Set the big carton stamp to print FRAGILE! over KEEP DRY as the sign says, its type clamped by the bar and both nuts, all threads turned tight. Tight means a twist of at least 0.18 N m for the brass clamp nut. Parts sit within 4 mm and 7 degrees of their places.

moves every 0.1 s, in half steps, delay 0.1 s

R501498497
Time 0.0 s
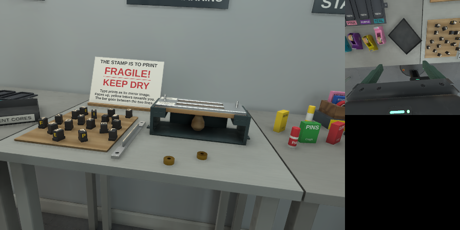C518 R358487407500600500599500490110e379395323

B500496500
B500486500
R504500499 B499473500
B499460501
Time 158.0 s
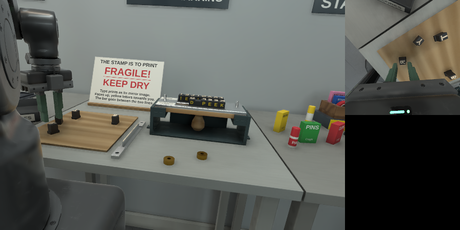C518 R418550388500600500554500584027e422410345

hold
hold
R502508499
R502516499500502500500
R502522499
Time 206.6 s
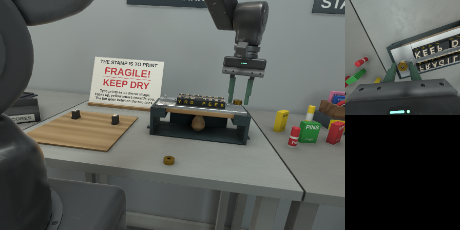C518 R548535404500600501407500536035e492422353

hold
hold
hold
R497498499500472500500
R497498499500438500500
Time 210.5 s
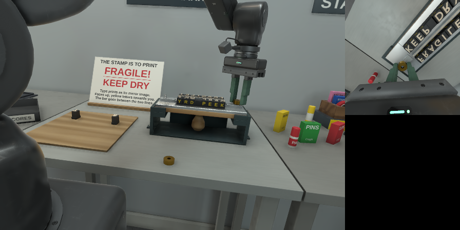C518 R548535405500600500437500578025e492423353

R497498499500562500500
R497498499500590500500
R497498499500606500500
R497498499500614500500
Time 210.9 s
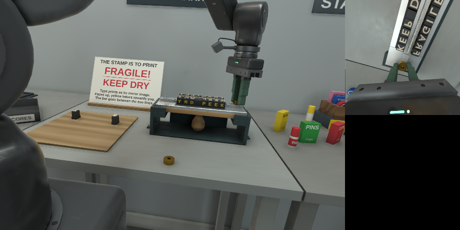C518 R548535405500600500483500598025e492423353

R497498499500616500500
R497498499500618500500
R497498499500618500500
R497498499500618500500
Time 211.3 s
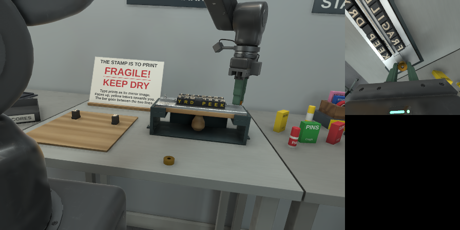C518 R548535405500600500564500577025e492423353

R497498499500616500500
R497498499498616501500
R497498499498618501500
R497498499500618500500
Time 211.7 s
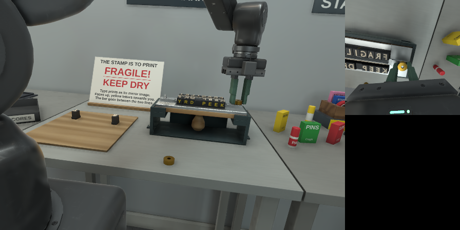C518 R548535405500600500600500501025e492423353

R497498499500618500500
R499498498498616501500
R499498498498616501500
R499498498500618500500
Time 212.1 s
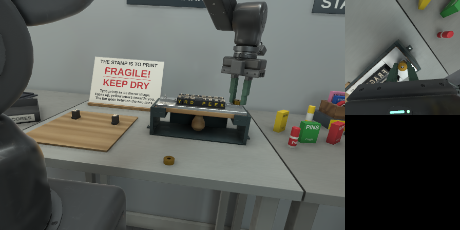C518 R548535405500600500565500424025e492423354

R499498498500618500500
R499498498500618500500
R499498498500618500500
R499498498500616500500
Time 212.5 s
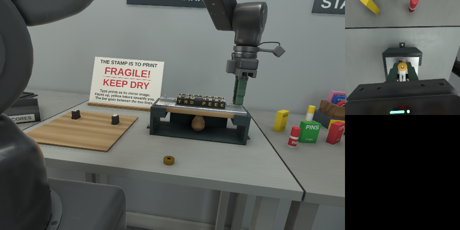C518 R548535405500600500483500401025e492423354

R499498498500616500500
R499498498500618500500
R499498496500618500500
R499498496500618500500
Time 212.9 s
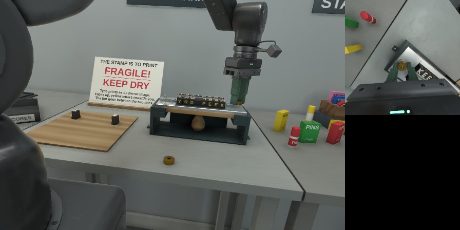C518 R548535405500600500414500449025e492423354

R499498496500614500500
R499498496500598500500
R499498496500576500510
R497498497500542500506
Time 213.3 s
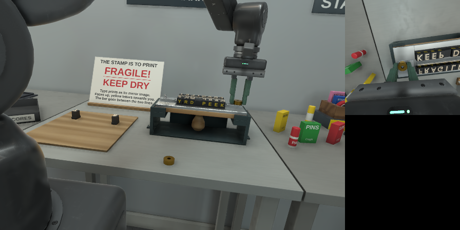C518 R548535405500600500403500524025e492423353

R497498497500514500500
hold
hold
hold
R500498500500472500500
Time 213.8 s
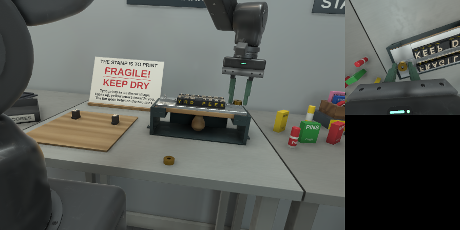C518 R548535404500600500407500536031e492423353

R499498498500438500500
R497498499500410500500
R497498499500394500500
R497498499500386500500
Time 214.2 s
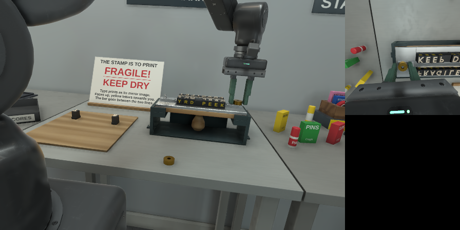C518 R548535405500600500400500496031e492423353

R497498499500382500500
R497498499501382502500
R499498498501384502500
R499500496500384500500
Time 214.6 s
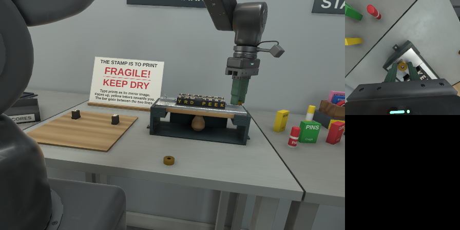C518 R548535405500600500438500422031e493423354

R497498497500382500500
R497498499500382500500
R499498498500384500500
R497498499500384500500
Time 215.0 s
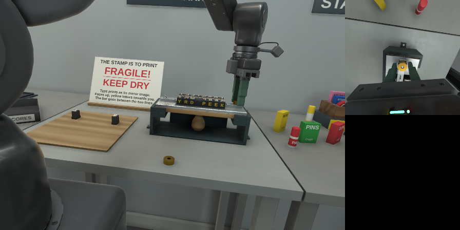C518 R548535405500600499520500402031e493423354

R497498499500382500500
R497498499500382500500
R499498498501382502500
R499498498501384502500
